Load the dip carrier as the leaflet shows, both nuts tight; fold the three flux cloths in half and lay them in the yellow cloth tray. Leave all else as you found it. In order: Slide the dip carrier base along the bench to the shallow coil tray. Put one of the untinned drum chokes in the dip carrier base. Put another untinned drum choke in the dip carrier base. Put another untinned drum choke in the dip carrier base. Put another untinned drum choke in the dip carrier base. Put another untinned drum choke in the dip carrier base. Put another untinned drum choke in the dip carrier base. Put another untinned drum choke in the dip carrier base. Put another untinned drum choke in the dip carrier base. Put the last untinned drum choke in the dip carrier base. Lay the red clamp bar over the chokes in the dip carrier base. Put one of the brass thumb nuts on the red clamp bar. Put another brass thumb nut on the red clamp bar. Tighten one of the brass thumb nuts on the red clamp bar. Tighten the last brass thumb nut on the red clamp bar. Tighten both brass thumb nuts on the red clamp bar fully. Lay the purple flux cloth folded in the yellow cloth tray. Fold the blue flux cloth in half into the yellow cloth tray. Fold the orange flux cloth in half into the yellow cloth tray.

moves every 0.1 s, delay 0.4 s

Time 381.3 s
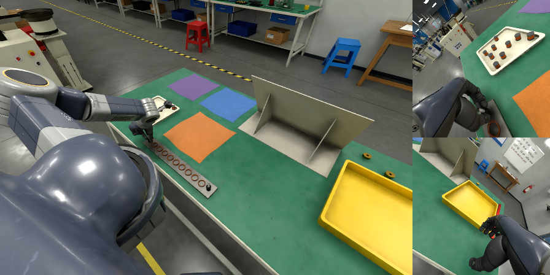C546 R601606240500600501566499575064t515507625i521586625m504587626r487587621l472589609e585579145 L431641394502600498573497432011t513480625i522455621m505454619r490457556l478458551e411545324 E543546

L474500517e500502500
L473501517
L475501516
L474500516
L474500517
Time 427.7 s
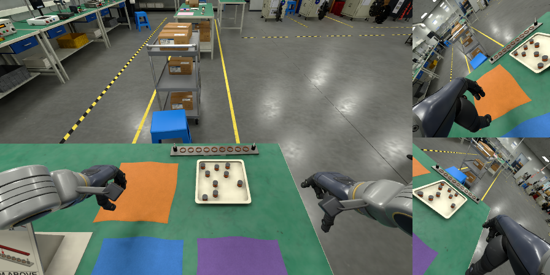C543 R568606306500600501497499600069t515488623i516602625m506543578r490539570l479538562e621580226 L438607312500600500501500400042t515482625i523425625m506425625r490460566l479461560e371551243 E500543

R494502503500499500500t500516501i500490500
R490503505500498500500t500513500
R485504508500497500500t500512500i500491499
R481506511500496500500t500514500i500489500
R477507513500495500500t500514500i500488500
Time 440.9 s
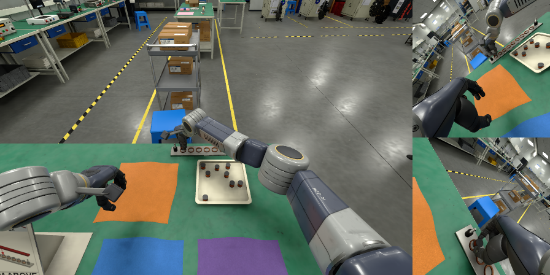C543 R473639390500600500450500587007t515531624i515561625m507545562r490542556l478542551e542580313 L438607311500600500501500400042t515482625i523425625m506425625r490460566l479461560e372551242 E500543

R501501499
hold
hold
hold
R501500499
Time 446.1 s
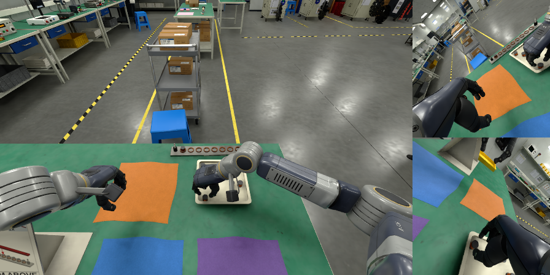C543 R498639332500600501402499521014t515526624i515568625m506544574r490540566l479539559e593593294 L438607311500600500500500400042t515482625i523425625m506425625r490460566l479461560e371551242 E500543

R500500500
hold
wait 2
R501502499
R502504499
R502505499
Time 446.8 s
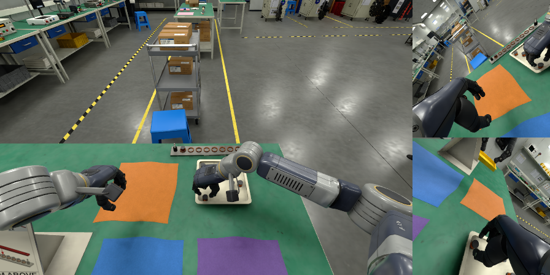C543 R498639332500600500402500521014t515526624i515568625m506544574r490540566l479539559e593593294 L438607311500600500501500400042t515482625i523425625m506425625r490460566l479461560e371551242 E500543

R502505498
R501505498
R500504499
R500504500
R500504499
R501503499
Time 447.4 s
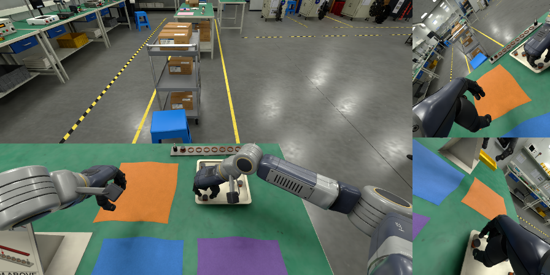C543 R498641332500600500402500521014t515526624i515568625m506544574r490540566l479539559e593594293 L438607311500600500501500400042t515482625i523425625m506425625r490460566l479461560e371551242 E500543

hold
hold
hold
R500499499499500500500t500505500i500495500
hold
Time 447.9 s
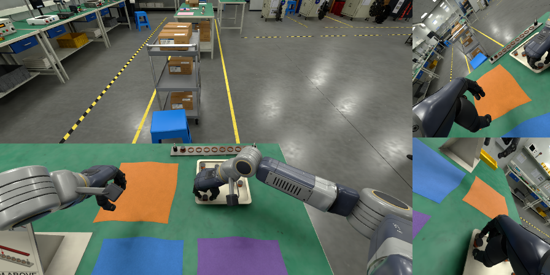C543 R498644332500600500402500521014t515526624i515568625m506544574r490540566l479539559e593595293 L438607311500600500501500400042t515482625i523425625m506425625r490460566l479461560e371551242 E500543

Rt500505500i500495500
Rt500504500i500495500
Rt500500499i500499500
Rt500504499i500495499m500500499
Rt501508497i501491497m500500497r500500497l500500497
Rt501509498i501492497
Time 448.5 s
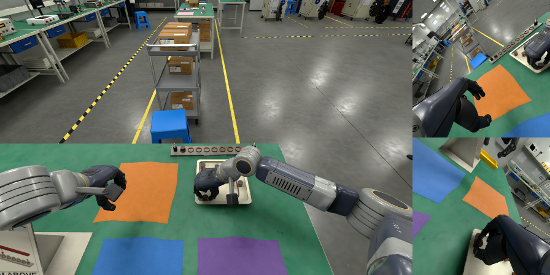C543 R498644332500600499402500521008t515530624i515563626m506544574r490540566l479539559e593595293 L438607311500600500501500400042t515482625i523425625m506425625r490460566l479461560e371551242 E500543

Rt501509498i501492498m500500497r500500497l501500497
Rm500500497r500500497l501501497
Ri501492498m500500497
Rm500500497r500500497l500500498
R501499499m500500497r500500497l500500498
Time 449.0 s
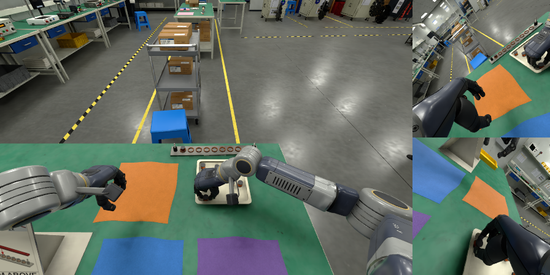C543 R498644332500600499402500521006t515531624i515561625m506544572r490540564l479539557e593595293 L438607311500600500501500400042t515482625i523425625m506425625r490460566l479461560e371551242 E500543

R501495499
R500490499m500500497r500501497l500501498
R500485500
R500482502m500500497
R497485512r499501499l500501499
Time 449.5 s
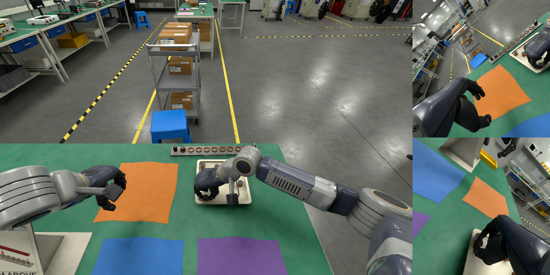C543 R498644332500600499402500521006t515531624i515561626m506544568r490540560l479540554e593595293 L438607311500600500501500400042t515482625i523425625m506425625r490460566l479461560e371551242 E500543

R493491523500501500500e488490515
R492495529500502499500e485490516
R492496529500503500500m500501499r500502499e483493515
R493497529501508500500e485494512
R493499529501512500500e486495510
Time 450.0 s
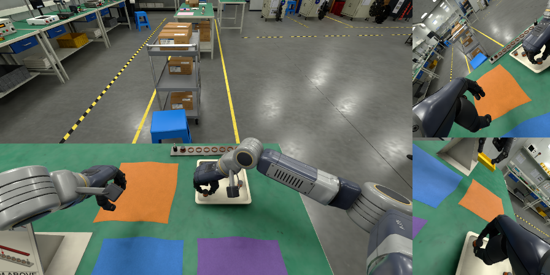C543 R498637334500600499402500521006t515531624i515561626m506544564r490541557l479541552e592592296 L438607311500600500501500400042t515482625i523425625m506425625r490460566l479461560e371551242 E500543

R492499529501514500500e485495510
R492499529501514500500e485495510
R493499529501514500500e484494510
R493499529500515500500e482494510
R492499529501515500500e480494510
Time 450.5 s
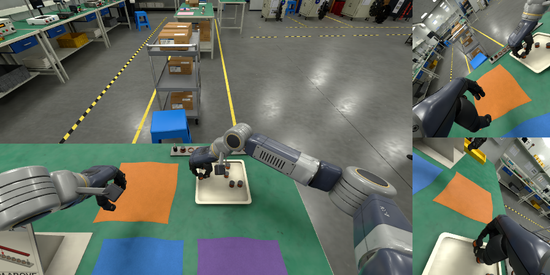C543 R493635350500600499405500532007t515531624i515561626m506545563r490543556l478541551e584588303 L438607311500600500501500400042t515482625i523425625m506425625r490460566l479461560e371551242 E500543

R492500528501514500500e480494509
R493499528501514500500e479493509
R493499529501514500500e477493508
R493501529501511500500e474494507
R493503527501508500500e472495507
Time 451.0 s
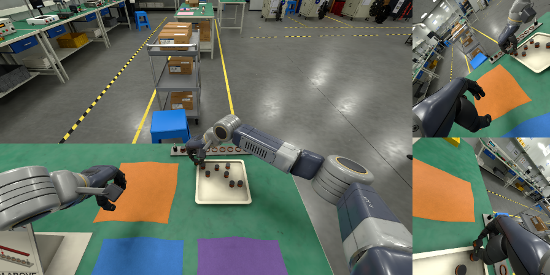C543 R489635367501600500418501557007t515531624i515561626m506545563r490543556l478541551e574584309 L438607311500600500501500400042t515482625i523425625m506425625r490460566l479461560e371551242 E500543

R494505523501505500500
R495506519
R497505514
R498503509
R500501504
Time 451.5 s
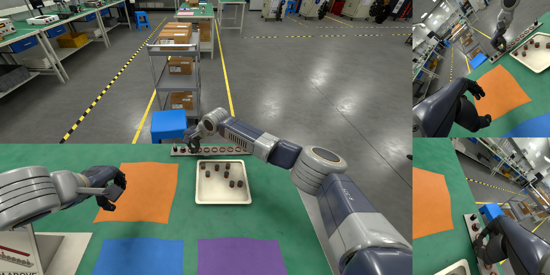C543 R484636383501600500433501574007t515531624i515561626m506545563r490543556l478541551e561581313 L438607311500600500501500400042t515482625i523425625m506425625r490460566l479461560e371551242 E500543

hold
hold
hold
hold
hold
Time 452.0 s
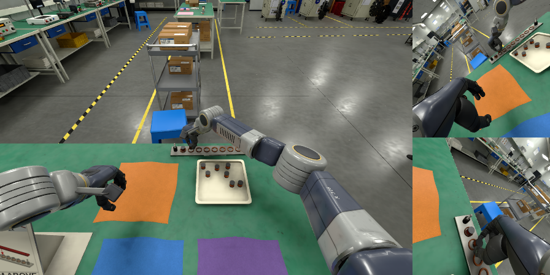C543 R482638391501600500434500575007t515531624i515561626m506545563r490543556l478541551e552580314 L438607311500600500501500400042t515482625i523425625m506425625r490460566l479461560e372551242 E500543

R500499498
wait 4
R501500499
R501502499
R500502498
R500503499
R500503499
R500504499
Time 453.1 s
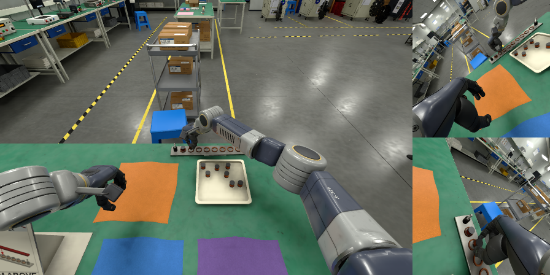C543 R482639391501600500434500575007t515531624i515561626m506545563r490543556l478541551e552580314 L438607311500600500501500400042t515482625i523425625m506425625r490460566l479461560e371551242 E500543

R501504499
R501503498
R501502498
R501501499
R501501499
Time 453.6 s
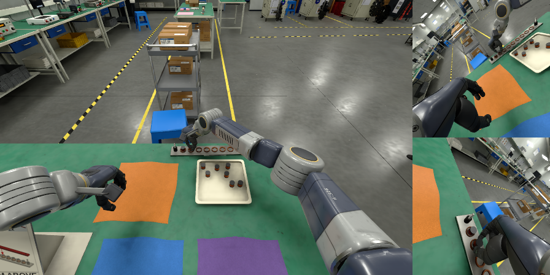C543 R482641391501600500434500575007t515531624i515561626m506545563r490543556l478541551e551581313 L438607311500600500501500400042t515482625i523425625m506425625r490460566l479461560e371551242 E500543

hold
hold
Rt500506498i501494498
Rt500502500i500498500
Rt500499500i500501500
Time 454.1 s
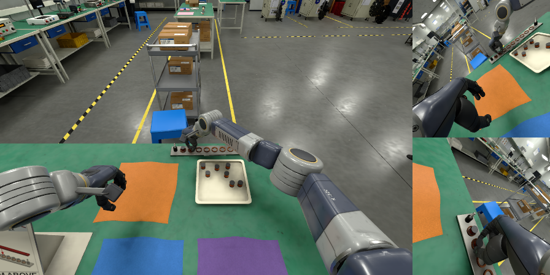C543 R482642391501600501434500575007t515531624i515561625m506545563r490543556l478541551e550582313 L438606311500600500501500400042t515482625i523425625m506425625r490460566l479461560e371551242 E500543

Rt500498500i500502500
Rt500497500i500503500
Rt500496500i499504500
Ri499505500m500499505r500498504l500500503
Ri500503500m500499504l500499503
Rm500499507r500498507l501498506
Rr500500504l500499503
Rm500501504r500500504l500500503
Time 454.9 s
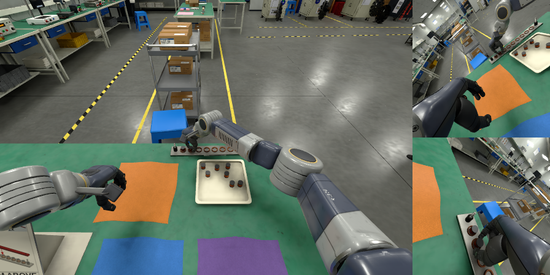C543 R482643391501600500434500575013t515527624i515566626m506545563r490543556l478541551e550582313 L438607311500600500501500400042t515482625i523425625m506425625r490460566l479461560e371551242 E500543

Rm500500502r500500502l500500502
R501498499m500500502r500500502
R501494499m500500502r500500502
R502489498m500500502l501500501
R504486495m500500502r500499501
R506485490
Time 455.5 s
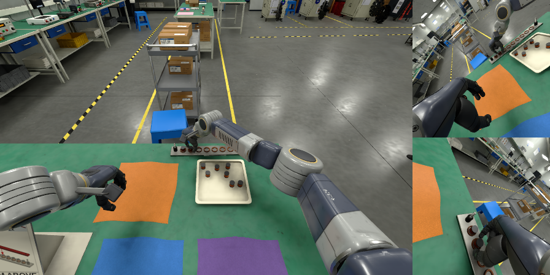C543 R482643391501600500434500575015t515526624i515568626m507544571r490541564l478540557e550582313 L438607311500600500501500400042t515482625i523425625m506425625r490460566l479461560e371551242 E500543

R510488482500499501500l500499501e525497500
R515492475499497501500
R518496471499495500500
R518499470500494500500
R517501470500494500500
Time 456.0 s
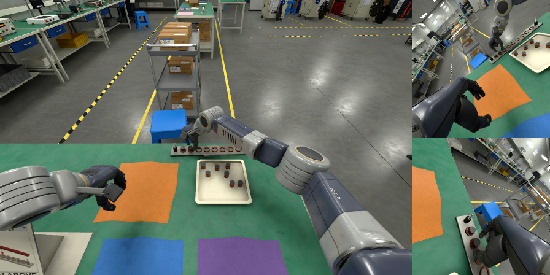C543 R483637389501600501434500575015t515526624i515568626m507544574r490540566l479540559e555581313 L438607311500600500501500400042t515482625i523425625m506425625r490460566l479461560e372551242 E500543

R517501470499494500500
R517501471499493500500e526505488
R517501472499493500500e525504487
R514503475e521506487
R511505480500498501500e515507489
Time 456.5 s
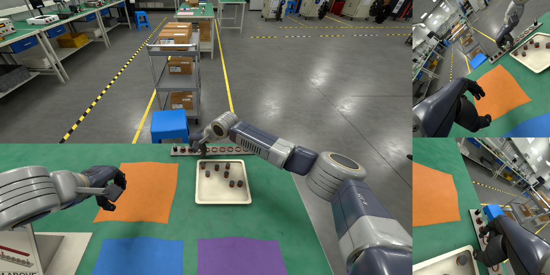C543 R491636374500600501428499569015t515526624i515568626m507544574r490540566l479539560e573584309 L438607311500600500500500400042t515482625i523425625m506425625r490460566l479461560e371551242 E500543

R508506485
R506505490
R504502494
hold
hold
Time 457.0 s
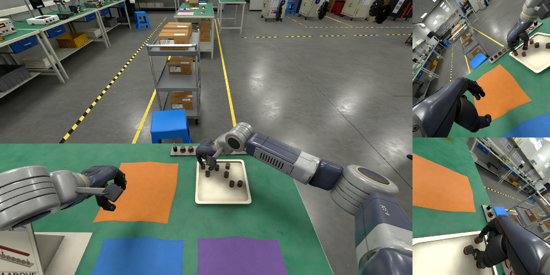C543 R499637360499600500422499562015t515526624i515568626m507544574r490540566l479539560e586587302 L438607311500600500501500400042t515482625i523425625m506425625r490460566l479461560e371551242 E500543

hold
hold
R500502499
R501504499500500499500
R501506499
R501506499
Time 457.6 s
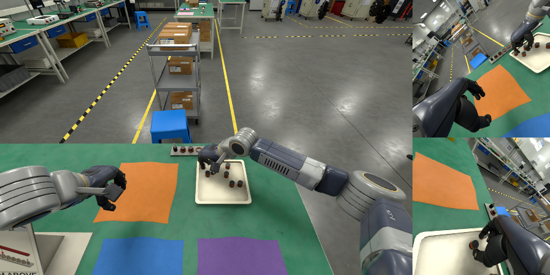C543 R501639358499600500421499562015t515526624i515568626m507544574r490540566l479539560e588589300 L438607311500600500501500400042t515482625i523425625m506425625r490460566l479461560e371551242 E500543

R501505499
R501505499
R501505499
R500505499
hold
